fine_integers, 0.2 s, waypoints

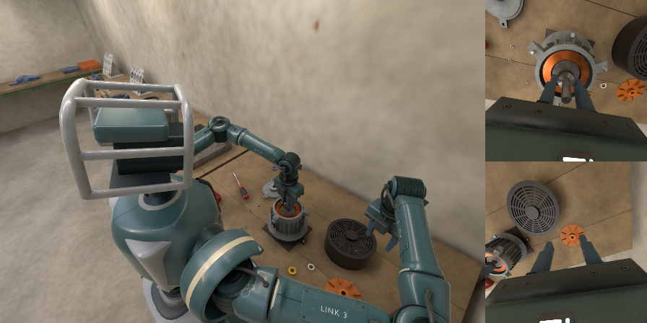R 476 -361 253, 0 1 -100, -16 -99 -1, 50. L 446 -40 176, 1 -1 -100, 1 -100 1, 33. Base. Camera -29 -423 869, 46 64 -61, 76 -64 -10
47620,-36147,25261,-31203,2535,-22,4976,44603,-4034,17634,31358,97,125,3254,0,0,0

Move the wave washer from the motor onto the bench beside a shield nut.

47620,-36144,25266,-31203,2534,-24,4976,44612,-4026,19952,31355,92,143,2654,-4,4,0
